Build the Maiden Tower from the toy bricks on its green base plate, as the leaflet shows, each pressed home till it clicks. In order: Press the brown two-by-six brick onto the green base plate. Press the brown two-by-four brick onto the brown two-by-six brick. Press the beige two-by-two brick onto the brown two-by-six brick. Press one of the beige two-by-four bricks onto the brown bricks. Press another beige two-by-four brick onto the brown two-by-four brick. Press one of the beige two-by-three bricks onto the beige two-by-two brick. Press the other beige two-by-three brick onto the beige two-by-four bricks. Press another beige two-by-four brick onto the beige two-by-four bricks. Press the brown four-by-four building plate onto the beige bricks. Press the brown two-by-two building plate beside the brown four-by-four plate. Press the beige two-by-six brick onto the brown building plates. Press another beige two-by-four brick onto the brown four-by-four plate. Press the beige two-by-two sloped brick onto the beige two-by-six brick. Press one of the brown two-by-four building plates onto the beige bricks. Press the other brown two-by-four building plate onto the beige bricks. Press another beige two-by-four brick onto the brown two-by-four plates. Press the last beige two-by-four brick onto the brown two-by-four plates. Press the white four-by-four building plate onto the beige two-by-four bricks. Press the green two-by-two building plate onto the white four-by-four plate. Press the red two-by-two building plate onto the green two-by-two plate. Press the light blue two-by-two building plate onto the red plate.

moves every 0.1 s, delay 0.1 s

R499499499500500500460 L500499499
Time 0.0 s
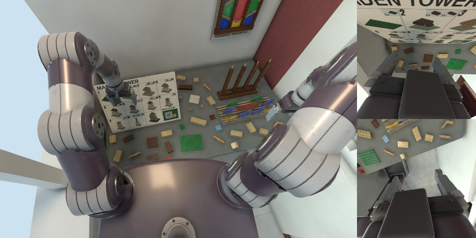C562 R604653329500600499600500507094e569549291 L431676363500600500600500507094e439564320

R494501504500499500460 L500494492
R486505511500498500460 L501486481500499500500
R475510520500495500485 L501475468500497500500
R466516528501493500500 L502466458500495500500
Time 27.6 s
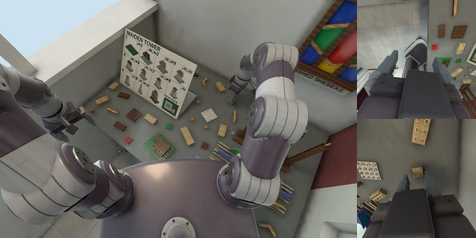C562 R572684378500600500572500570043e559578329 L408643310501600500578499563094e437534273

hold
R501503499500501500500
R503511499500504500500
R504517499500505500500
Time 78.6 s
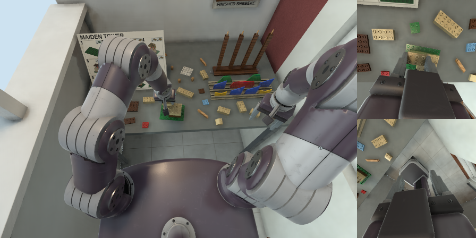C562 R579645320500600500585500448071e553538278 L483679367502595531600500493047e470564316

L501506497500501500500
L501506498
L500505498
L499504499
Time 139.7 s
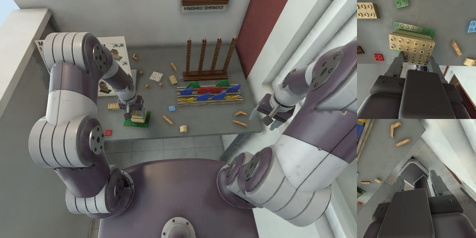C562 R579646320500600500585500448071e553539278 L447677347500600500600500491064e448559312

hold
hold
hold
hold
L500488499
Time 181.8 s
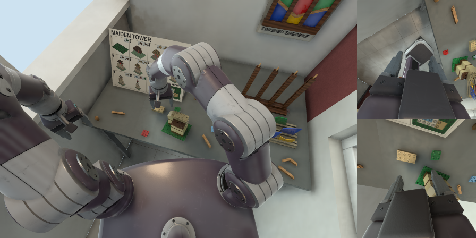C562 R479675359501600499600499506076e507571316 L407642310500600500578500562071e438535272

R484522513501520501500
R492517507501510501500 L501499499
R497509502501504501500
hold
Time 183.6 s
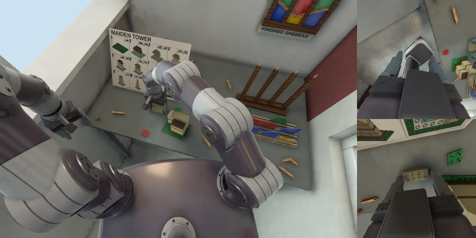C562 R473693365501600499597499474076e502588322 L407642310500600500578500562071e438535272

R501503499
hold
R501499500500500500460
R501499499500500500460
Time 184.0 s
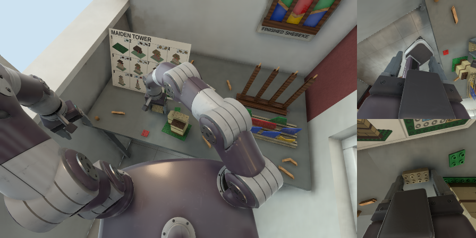C562 R473694365501600500597499474076e501589323 L407642310500600500578500562071e438535272

R501499499500500500460
R501499499500500501490
R501499499500500501490
R501499499501500500490
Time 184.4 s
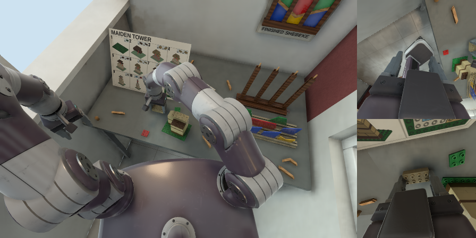C562 R473694365500600499597500474063e502589323 L407642310500600500578500562071e438535272

hold
R500499500500500500500
hold
hold
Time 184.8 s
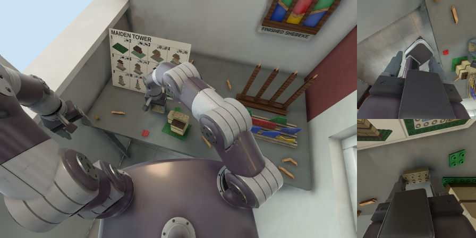C562 R472694365500600500597500474063e502589323 L407642310500600500578500562071e438535272

hold
R501486499
R502472498
R505458494500501500500
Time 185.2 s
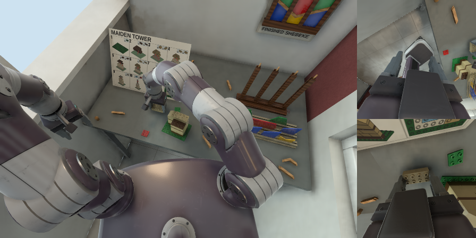C562 R473691365500600500597500474063e502588322 L407642310500600500578500562071e438535272

R509450488500503500500
R516448479499504500500
R522450472499505499500
R528456465499506499500
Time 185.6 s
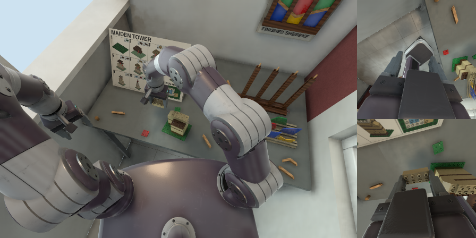C562 R477671359499600501595501470063e507571316 L407642310501600500578500562071e438535272

R532464461499507499500
R535473457499507499500
R537482456499506499500
R533497461498505499500
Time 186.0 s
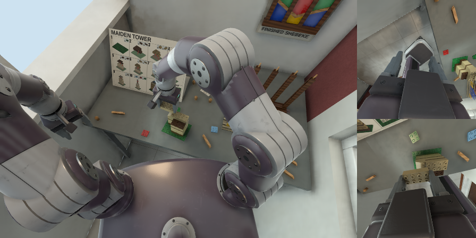C562 R490657343500600501592501461063e517552303 L407642310501600500578500562071e438535272

R526510469498504499500
R516516480
R508516491
R503510497
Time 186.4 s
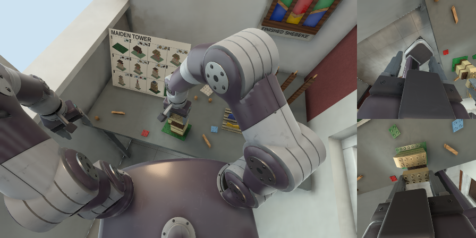C562 R499661332501600500590499457063e522548296 L407642310500600500578500562071e438535272

hold
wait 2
R501504498
R500508498
R500510499
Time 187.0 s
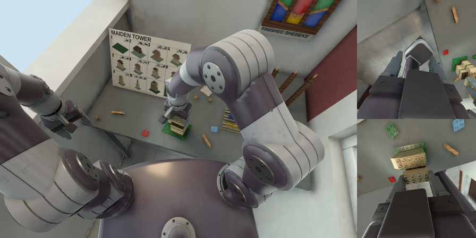C562 R499663331501600500590499457063e521549297 L407642310500600500578500562071e438535272

R501510499
R501509500
R501507501
R501504501
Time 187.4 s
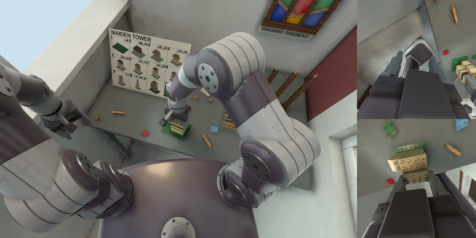C562 R499668331501600499590499457063e520552300 L407642310500600500578500562071e438535272

R501502500
R501503500
R501504499
R501507499499500499500
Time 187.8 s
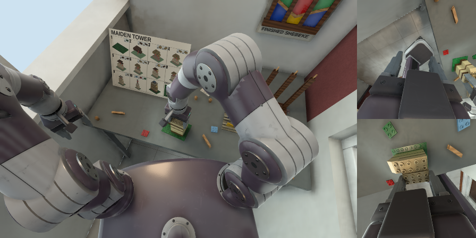C562 R499669332500600500590499457063e519553301 L407642310500600500578500562071e438535272

R501509499498500498500
R501511499
R501513499500500498500
R501513499501500500500
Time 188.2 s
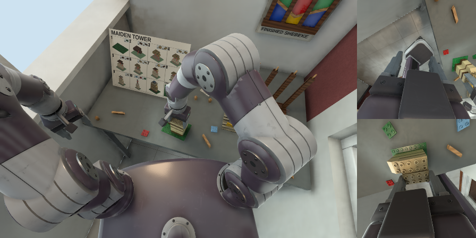C561 R499669332501600499590498457063e518553302 L407642311500600500578500562071e438535273

R501513500501500503500
R501511500500500504500
R501507500499499502500
R501504500
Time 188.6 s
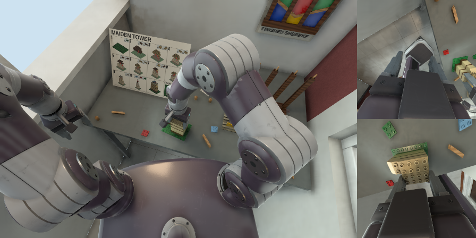C561 R499670332500600500590500457063e519554302 L407642311500600500578500562071e438535273

R501500500499500499500
R501499500
hold
hold
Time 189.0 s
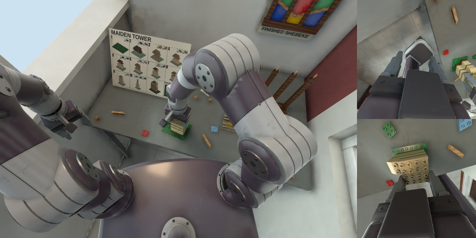C562 R499670332500600500590499457063e519554301 L407642310500600500578500562071e438535272

hold
R501500499500500499515
R501500499500500500508
hold
R501499499
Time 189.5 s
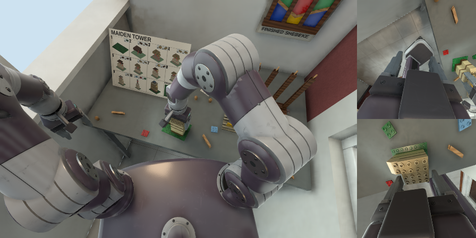C562 R499670332501600500590499457073e519554301 L407642310500600500578500562071e438535272

hold
hold
hold
R501489499
R502479501
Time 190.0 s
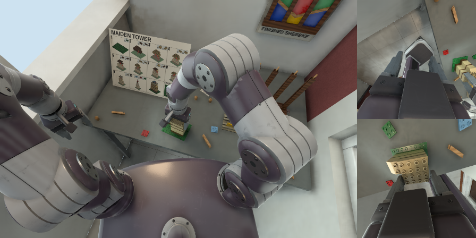C562 R499670332500600499590499457071e519554301 L407642310500600500578500562071e438535272

R508478510
R516485522500502500505
R523494536500504499500
R529501546500505499500
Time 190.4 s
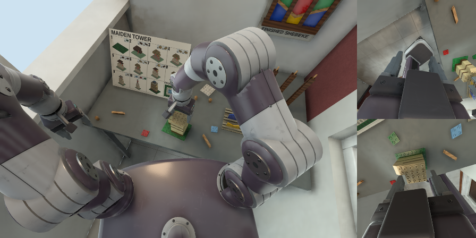C561 R503662338500600500590500456076e523550300 L407642310500600500578500562071e438535273

R533508550500506500500
R534511552501507500500
R534514552501507500500
R533515550501507499500
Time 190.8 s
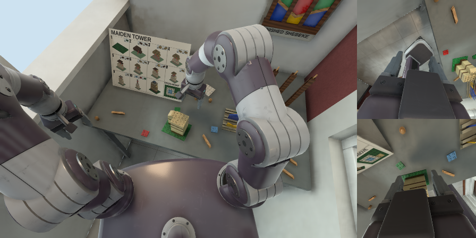C562 R516666359500600499585499448076e528556312 L407642310500600500578500562071e438535272

R533517549502508499500
R532518549502508499500
R532519549502507500500
R531520547501506500500
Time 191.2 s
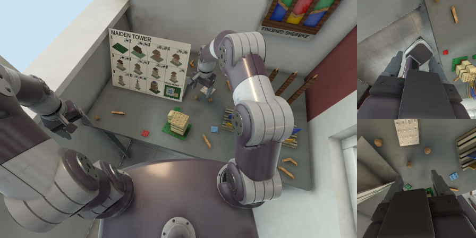C562 R530673380500600499579499439076e535568326 L407642310500600500578500562071e438535272

R527520541501505500500
R522519534502504499500
R515517522
R509513512
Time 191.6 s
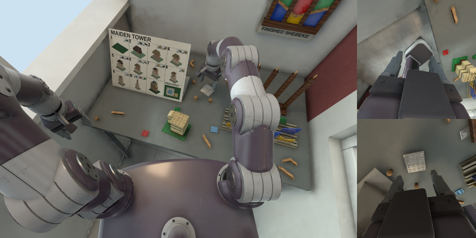C562 R540681396500600499575499433076e541585336 L407642310500600500578500562071e438535272

R503507505
R501503501501500500500
R500500500
hold
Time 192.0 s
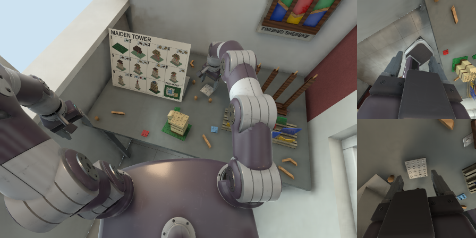C562 R541684398501600500574499433076e542591339 L407642310500600500578500562071e438535272

R500501499
R501510498
R501519498
R501523499
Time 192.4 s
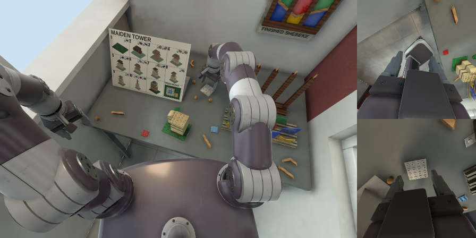C562 R542687398501600500575499433076e542592339 L407642310500600500578500562071e438535272

R501521500
R501515499
R500508499
R500503499
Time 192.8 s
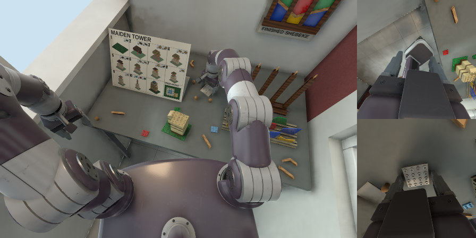C562 R542695398501600500575499433076e542599340 L407642310500600500578500562071e438535272

hold
hold
R500498499500499500460
R500499499500499500460
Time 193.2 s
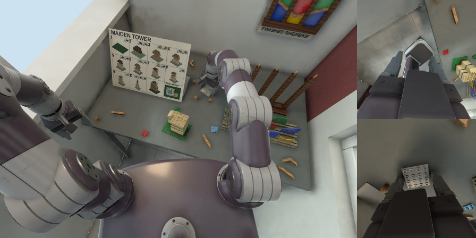C562 R542696398501600500575499433075e542599340 L407642310500600500578500562071e438535272

R500499499500500500460
R500499499500501500490
R500499499500500500490
R500499499500500500490
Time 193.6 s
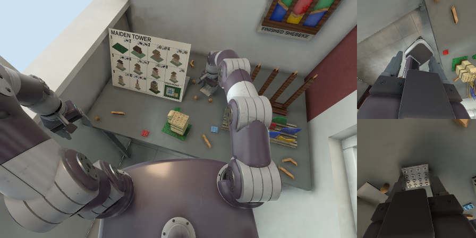C562 R542696398501600500575499434063e542599340 L407642310500600500578500562071e438535272

hold
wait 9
R500487499
R499476498
R495473492500499500500
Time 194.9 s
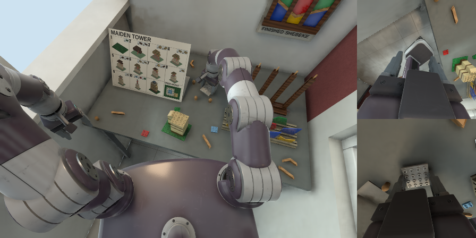C562 R541693398501600500575500433063e542598340 L407642310500600500578500562071e438535272

R490475483500498500500
R483474472500497500500
R476473461499496500500
R471474454499495500500
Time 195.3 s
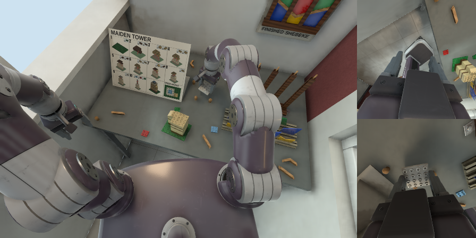C562 R536682389501600501577500436063e539584335 L407642310500600500578500562071e438535272

R469474452499494501500
R470476452499493501500
R470477451498492500500
R469478451498492500500
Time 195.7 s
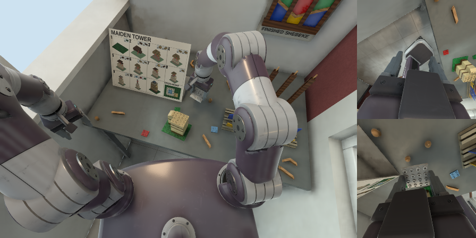C562 R523672370500600501583500444063e533566323 L407642310500600500578500562071e438535272

R468479450499493500500
R469481450499494501500
R469483450499494501500
R473488456498495500500
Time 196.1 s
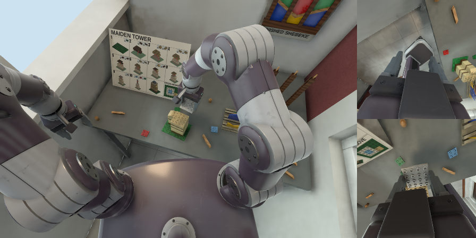C562 R510663350500600501588500452063e527554309 L407642310500600500578500562071e438535272

R477493463498496500500
R485500475
R492506485499499501500
R497505494
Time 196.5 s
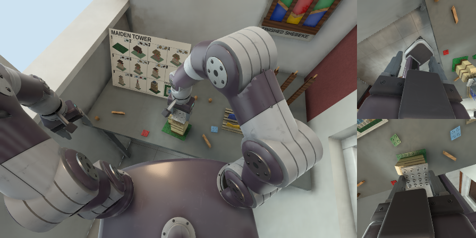C562 R502662337501600500590499456063e523549300 L407642310500600500578500562071e438535272

R499502498
hold
hold
R501503500
R501506500
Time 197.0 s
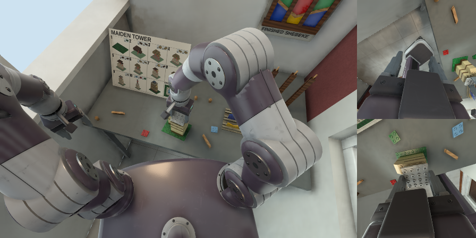C562 R501663336500600500590500457063e522550299 L407642310500600500578500562071e438535272

R501506500
R501505500
R501505500
R501505499
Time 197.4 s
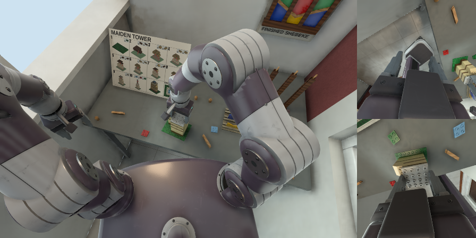C562 R501665336500600499590499457063e522551301 L407642310500600500578500562071e438535272

R501505499
R501508499
R501510499498500499500
R501513499497500499500
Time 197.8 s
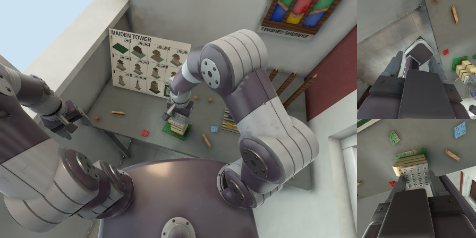C561 R501666337500600500590500457063e521552302 L407642311500600500578500562071e438535273

R501515499499500498500
R501516499502500498500
R501515500503500501500
R501513500502500504500
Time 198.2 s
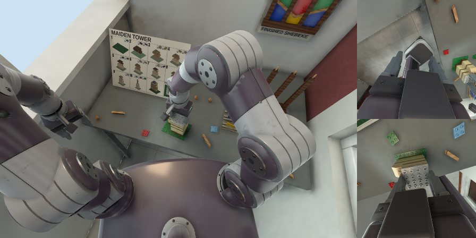C561 R501667337503600501590498456063e520553303 L407642311500600500578500562071e438535273

R501513499499500504500
R501511499497500503500
R501506499497500501500
R501501499498500499500
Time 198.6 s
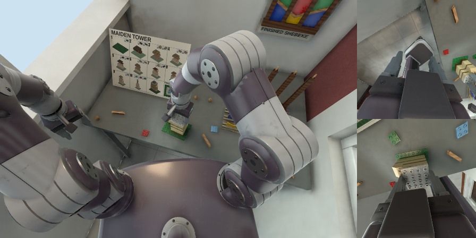C561 R501667337499600501590502457063e521553303 L407642311500600500578500562071e438535273

R501500499
hold
R501500499499500499500
hold
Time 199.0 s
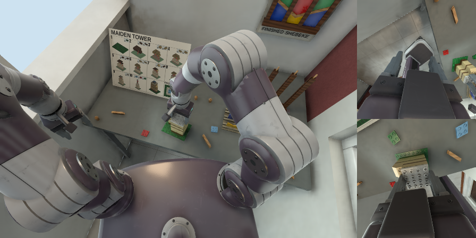C562 R501667336499600500590501457063e521552302 L407642310500600500578500562071e438535272

hold
R501501499499500499514
R501501499499500499508
hold
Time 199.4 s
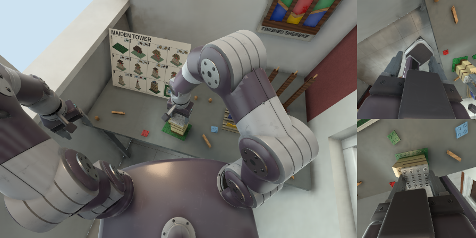C562 R501667336499600500590501457068e521552302 L407642310500600500578500562071e438535272

R501499499
R501497499
R501489499
R501482499
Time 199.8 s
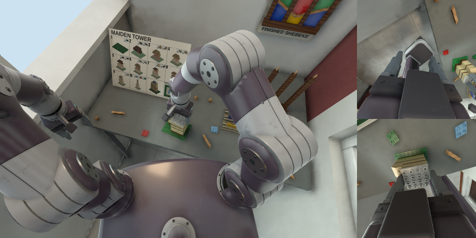C562 R501667336500600499590500457071e521552302 L407642310500600500578500562071e438535272

R500485499
hold
hold
hold
